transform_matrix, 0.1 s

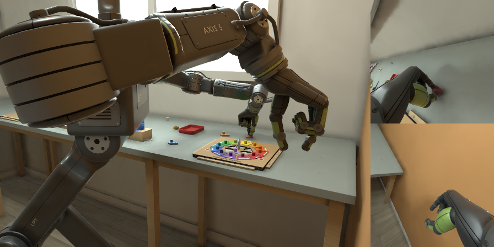R 427 -309 221, 1 0 -100, 100 0 1, 13, tips 15 27 124, 15 67 125, 7 44 74, -10 40 66, -22 39 60. L 521 475 26, 0 -1 -100, 22 -98 1, 0, tips 15 -36 124, 16 -58 125, 6 -44 71, -10 -40 63, -21 -39 57. Base. Camera 239 -786 372, -2 97 -23, 100 2 0
right matrix: -0.004 1.000 0.008 0.427 1.000 0.004 -0.002 -0.309 -0.002 0.008 -1.000 0.221; gripper: 0.013; thumb: 0.015 0.027 0.124; index: 0.015 0.067 0.125; middle: 0.007 0.044 0.074; ring: -0.010 0.040 0.066; little: -0.022 0.039 0.060
left matrix: 0.976 0.216 0.003 0.521 0.216 -0.976 -0.007 0.475 0.002 0.007 -1.000 0.026; gripper: 0.000; thumb: 0.015 -0.036 0.124; index: 0.016 -0.058 0.125; middle: 0.006 -0.044 0.071; ring: -0.010 -0.040 0.063; little: -0.021 -0.039 0.057
base: 0.000 0.000 0.000

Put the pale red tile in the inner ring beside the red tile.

right matrix: -0.004 1.000 0.008 0.427 1.000 0.004 -0.002 -0.309 -0.002 0.008 -1.000 0.222; index: 0.015 0.066 0.125; little: -0.021 0.038 0.059
left matrix: 0.999 0.042 0.001 0.531 0.042 -0.999 -0.008 0.455 0.001 0.008 -1.000 0.039; thumb: 0.016 -0.044 0.122; index: 0.017 -0.051 0.123; middle: 0.006 -0.044 0.069; ring: -0.010 -0.040 0.061; little: -0.020 -0.040 0.055
